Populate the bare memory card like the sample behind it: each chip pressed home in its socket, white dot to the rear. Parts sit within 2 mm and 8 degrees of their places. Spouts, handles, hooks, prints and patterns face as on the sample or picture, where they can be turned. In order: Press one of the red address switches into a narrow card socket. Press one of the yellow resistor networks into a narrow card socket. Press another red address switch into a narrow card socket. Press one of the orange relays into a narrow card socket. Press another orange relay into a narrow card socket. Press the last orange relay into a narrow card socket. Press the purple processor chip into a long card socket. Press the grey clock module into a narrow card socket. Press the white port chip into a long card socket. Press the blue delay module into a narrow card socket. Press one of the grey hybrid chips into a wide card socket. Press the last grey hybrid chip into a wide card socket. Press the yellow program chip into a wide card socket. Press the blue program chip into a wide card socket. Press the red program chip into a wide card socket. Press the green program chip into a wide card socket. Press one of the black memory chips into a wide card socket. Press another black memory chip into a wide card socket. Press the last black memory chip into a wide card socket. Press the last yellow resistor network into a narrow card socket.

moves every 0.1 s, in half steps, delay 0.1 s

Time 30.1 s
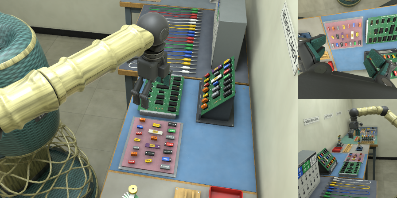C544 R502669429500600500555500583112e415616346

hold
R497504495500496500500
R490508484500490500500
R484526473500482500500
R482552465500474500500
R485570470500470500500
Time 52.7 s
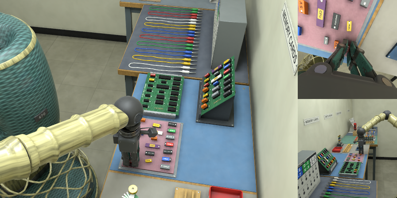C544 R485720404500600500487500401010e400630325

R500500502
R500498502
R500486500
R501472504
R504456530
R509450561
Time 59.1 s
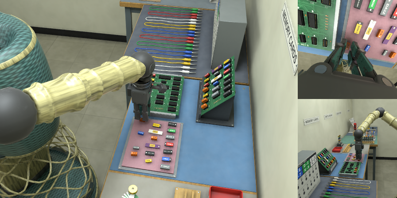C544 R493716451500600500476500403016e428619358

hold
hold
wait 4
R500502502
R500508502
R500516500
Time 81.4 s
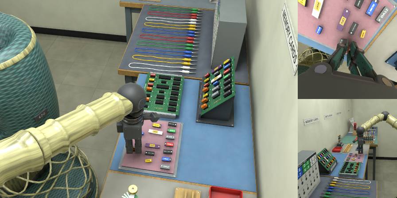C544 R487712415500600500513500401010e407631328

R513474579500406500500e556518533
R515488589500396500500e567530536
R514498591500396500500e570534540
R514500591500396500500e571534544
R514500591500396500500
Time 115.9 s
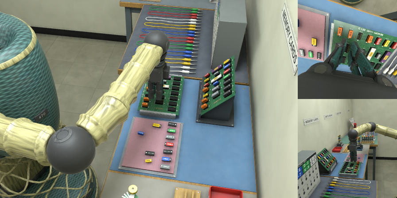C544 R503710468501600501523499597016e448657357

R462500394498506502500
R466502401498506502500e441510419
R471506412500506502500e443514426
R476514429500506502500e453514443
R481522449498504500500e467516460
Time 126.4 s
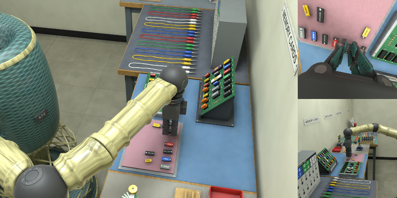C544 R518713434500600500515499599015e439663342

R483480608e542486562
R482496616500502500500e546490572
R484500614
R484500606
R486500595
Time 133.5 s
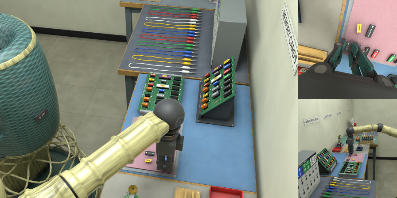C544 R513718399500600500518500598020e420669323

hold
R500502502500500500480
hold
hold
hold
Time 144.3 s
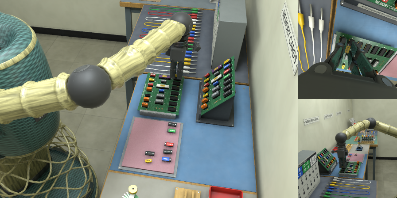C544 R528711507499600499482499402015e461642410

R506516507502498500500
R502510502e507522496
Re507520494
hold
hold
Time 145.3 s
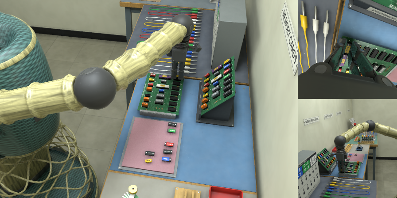C544 R529715509500600500483500401015e463646410

R500518500
R500528500
R500540500
R500542500
R500540500
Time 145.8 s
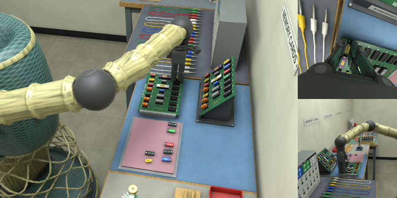C544 R529717509500600500483500401015e463648410

R500518500
R500496500
R500492500
hold
hold
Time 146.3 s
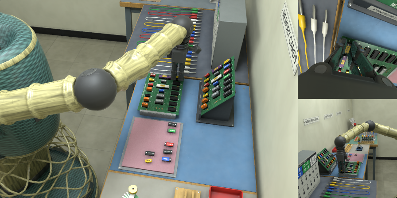C544 R529716509500600500483500401015e463647410

R500500500
R500498500
R500496500
R500496500
hold
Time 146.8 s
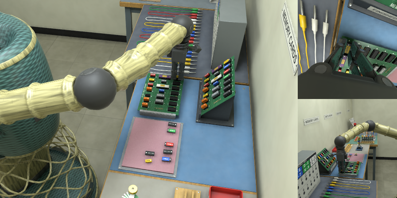C544 R529715509500600500483500401015e463647410

R498502500
R500510500
R500516500
R500512500
hold
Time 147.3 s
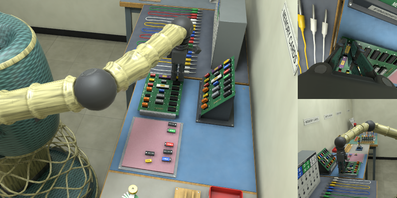C544 R529717509500600500483500401015e463647410

hold
R500502500
R500500500500500500510
R500500500500500500505
hold
hold
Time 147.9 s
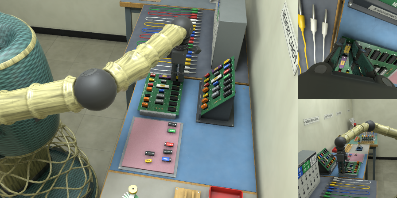C544 R529717509500600500483500401020e463647410

hold
R500498500
R500496500
R498490500
R498486500
R500490500
hold
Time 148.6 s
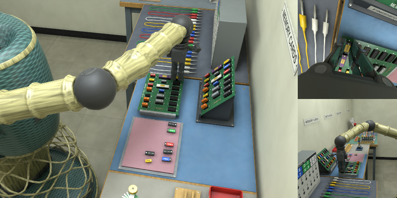C544 R529715509500600500483500401020e463646410

hold
R500500500500500500480
hold
hold
hold
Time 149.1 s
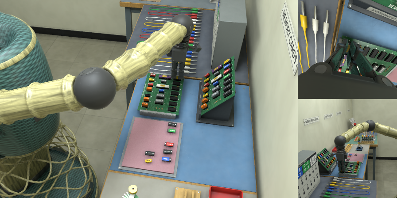C544 R529714509500600500483500401000e463646410

hold
R498506500
R498512500
R500518500
R500524500
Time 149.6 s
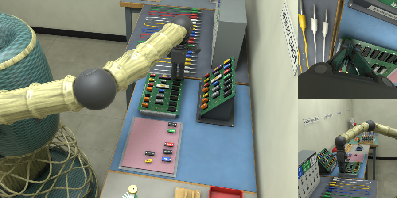C544 R529716509500600500483500401000e463647410

R500534500
R500544500
R500546500
R500544500
R500526500
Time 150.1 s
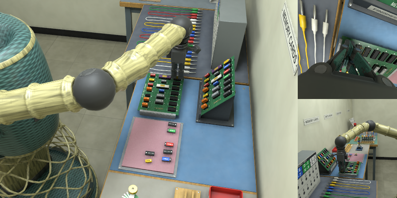C544 R529716509501600501483501402000e463647409

R500510500
R500508500
R500506500
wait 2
R499494496
R499480486
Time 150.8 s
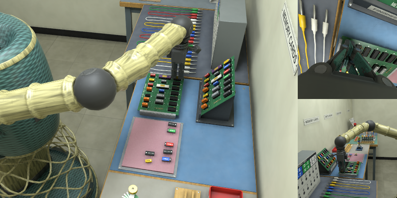C544 R529716509500600500483500402000e463647410

R494472454500498500500
R489472421500498500520
R484482391
R481492375
R480498369
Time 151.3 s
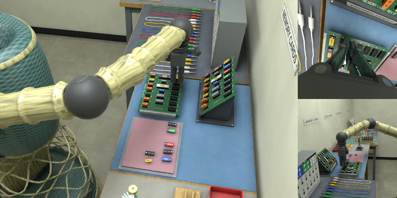C544 R527710493500600500484500401014e458643394

R479500367
R481500367
R482500369498498502500e451508396
R482500369e447514399
R482502369
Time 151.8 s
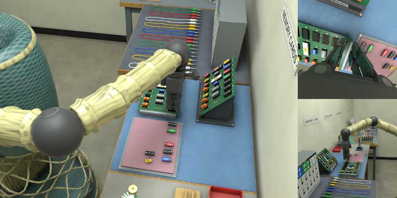C544 R521710453500600500485500401020e443643358

R480500371
R481500375500498500500
R483502383
R485504395
R488510417
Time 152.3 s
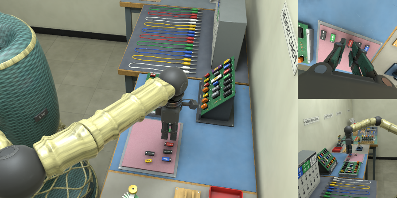C544 R516710419500600501485501401020e426645336

R491520439e472518465
R494526464e487520478
R498526482498498500500
R499516494
R500506500
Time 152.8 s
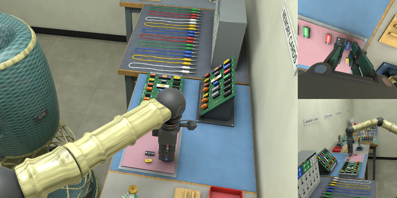C544 R514716407500600500486500401020e422649330

R500502500
hold
hold
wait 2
R500508502
R500516502
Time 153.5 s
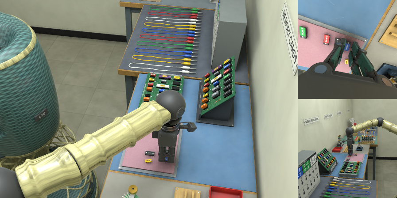C544 R514716407500600500486500401020e422649330

R500518502
R500512500
R500506500
R500502500500500500480
hold
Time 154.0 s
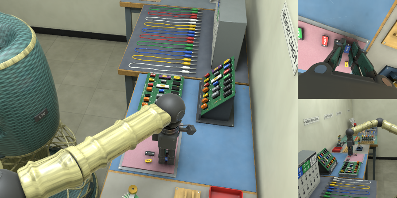C544 R514720407500600500486500401020e422651330

hold
hold
hold
hold
R500496500
R500486500
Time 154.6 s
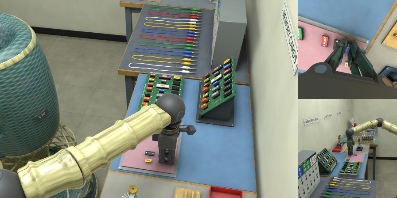C544 R514720407500600500486500401015e422650330

R501472506
R504456530
R509450561500502500500
R512464594
R515482615e558486569
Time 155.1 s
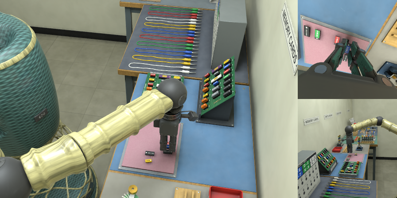C544 R516710419500600500485500401015e427644338

R519494623e564494576
R519500625e563494580
R517500625e560494585
R517500625500502500500e556496588
R517500625
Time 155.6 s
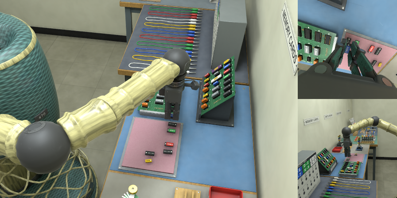C544 R521709450500600500485499401015e441642357

R517500625
R517500623
R517498617
R516500609502502498500
R514502599
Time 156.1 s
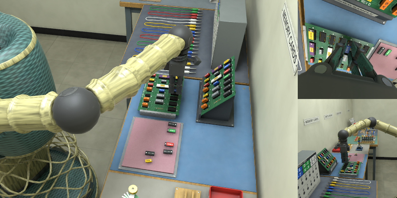C544 R526709487499600499484499401015e457642389

R511506579
R509514559
R506520538
R504520520
R501512506
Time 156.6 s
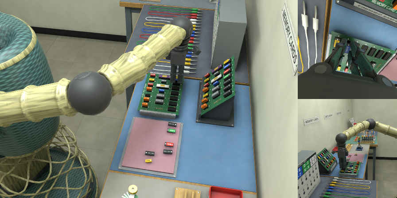C544 R528713502500600500484500401015e461644403

R498506500
hold
hold
R500500500
hold
R500500500
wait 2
R500504500
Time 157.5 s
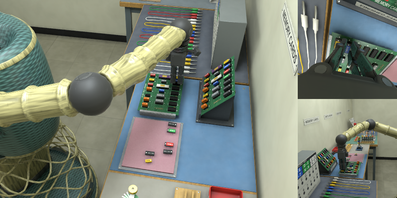C544 R528714502500600500484500401015e461645402

R500510500500502500500
R500514500
R500518500
R500528500
R500542500
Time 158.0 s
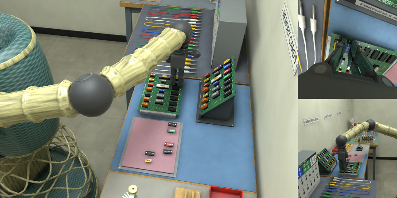C544 R528716502500600500483500402015e461646402

R500544500
R500540500
R500518500
R500498500
R500492500
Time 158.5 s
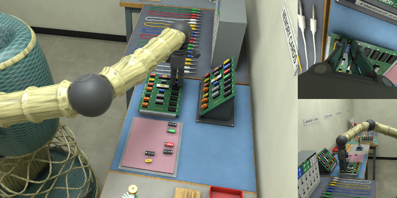C544 R528716502500600500483500402015e461646402

hold
hold
R500492500500500500510
R500492500500500500505
hold
hold
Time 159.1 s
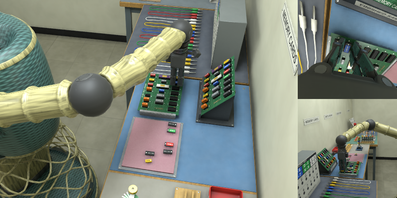C544 R528715501500600500483500402020e461645402

hold
hold
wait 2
R500494500
R500480500
R496474480
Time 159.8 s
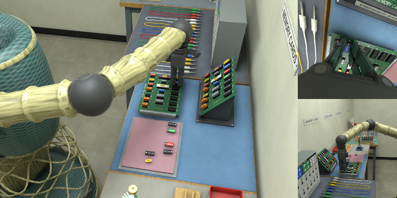C544 R528715502500600500483500402020e461645402

R492478446
R489484410
R484492391500498500500
R483498383e467502397
R482500381
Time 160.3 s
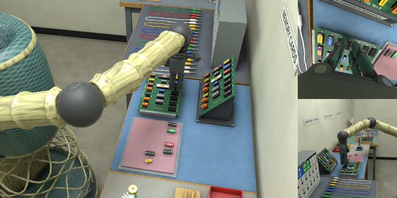C544 R525710481501600500484500401020e454642381

R484500381
R484500381
R483500383
R483500383
R484500389498498502500
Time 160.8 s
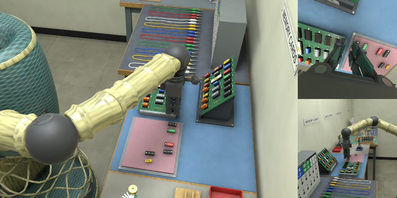C544 R521710448501600500484500401020e440642355

R486502399e454514432
R490508416
R492518436
R493524459
R497524478
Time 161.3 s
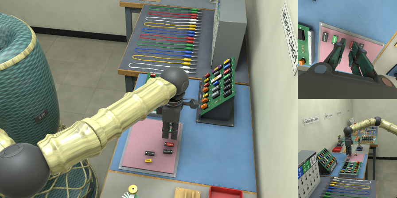C544 R517712426500600500484500401020e432645342

R500518490
R500510498
R500504500
hold
hold
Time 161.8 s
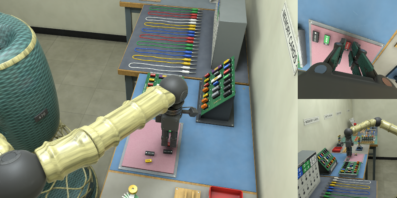C544 R517716422500600500484500401020e430647340

hold
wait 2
R498510502500498500500
R498518502
R500518502
R500512500
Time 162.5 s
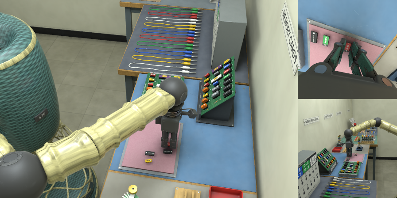C544 R517719423500600500485500401020e431648340

R498506500
R500502500500500500480
hold
hold
hold
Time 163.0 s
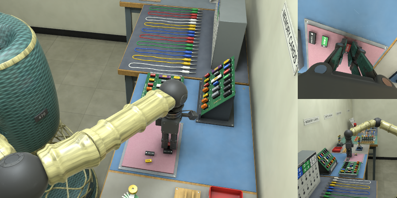C544 R517720423500600500485500401015e431649340

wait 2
R498498500
R498488500
R501474504500496500500
R503458524500476500500
R507450550500452500500
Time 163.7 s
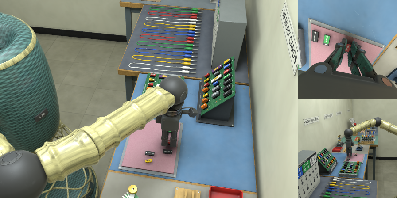C544 R517716423500600500489500401015e431647340

R511462579500426500500e540506544
R514478601500404500500e556520557
R516494611500392500500e562526566
R517498613500392500500
R514502612500392500500
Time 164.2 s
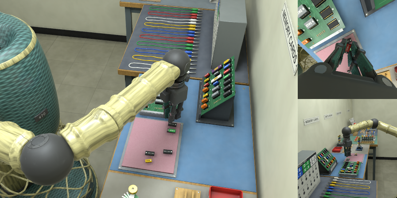C544 R521709451500600499573500432015e446651358

R514502612502392500500
R516500609502392500500
R515500605502392500500
R511500598502394500500
R511502586500396498500e534530570
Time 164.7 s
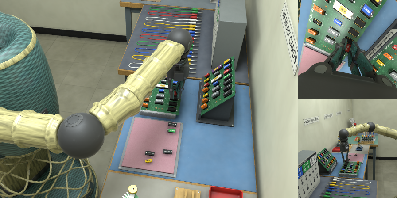C544 R525709478499600500598501518015e457656376

R509506570500396498500
R508516554502398500500
R504518536502404500500
R502520518500412500500
R499514506500434500500
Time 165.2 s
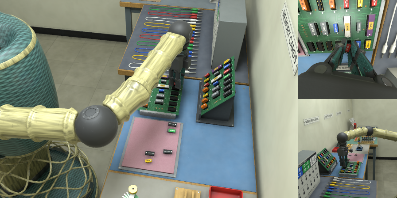C544 R527712493500600500542500591015e464664391

R498508502500462500500
R500502500500482500500
hold
hold
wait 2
R500506500
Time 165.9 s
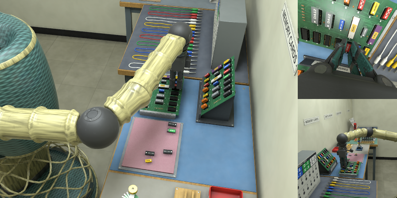C544 R527714494500600500517500599015e465666392

R498510500
R498514500
R500516500
R500528500
R500542500
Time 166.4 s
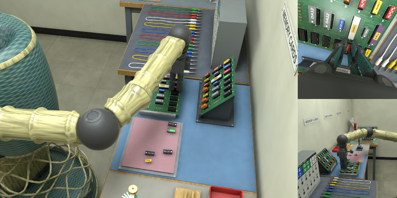C544 R527716494500600500517500599015e465667391

R498542500
R498540500
R500518500
R500496500
R498492500
